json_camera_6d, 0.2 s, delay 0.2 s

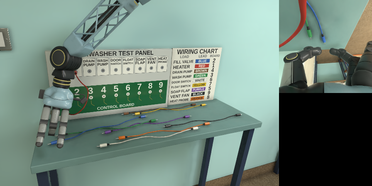R -329 144 727, -25 96 14, 35 22 -91, 22, tips 0 -24 158, 30 125 157, 0 22 160, -30 125 157. Camera 450, 3 -94 -34
{"arm": {"position": [-0.329, 0.144, 0.727], "rotation": [0.904, 0.181, 0.387, 0.346, 0.222, -0.912], "gripper": 0.022, "thumb": [0.000, -0.024, 0.158], "index": [0.030, 0.125, 0.157], "middle": [0.000, 0.022, 0.160], "ring": [-0.030, 0.125, 0.157]}}

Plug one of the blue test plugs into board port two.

{"arm": {"position": [-0.328, 0.149, 0.730], "rotation": [0.883, 0.206, 0.421, 0.376, 0.226, -0.899], "gripper": 0.023, "thumb": [0.000, -0.024, 0.158], "index": [0.030, 0.125, 0.157], "middle": [0.000, 0.023, 0.161], "ring": [-0.030, 0.125, 0.157]}}
